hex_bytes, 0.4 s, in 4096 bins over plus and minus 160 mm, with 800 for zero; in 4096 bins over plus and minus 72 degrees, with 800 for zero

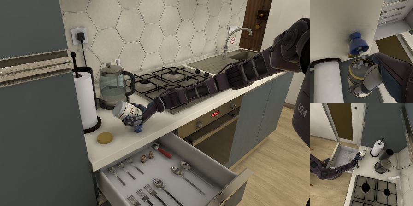R -110 441 744, -98 -14 12, -18 63 -76, 63, tips 15 3 104, 18 77 105, 3 79 105, -11 77 102, -23 70 91. Camera 1422, 0 47 88, 100 0 0

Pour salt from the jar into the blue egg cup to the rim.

7D68388587308E075A687800800800800800800800800800800800800800800800
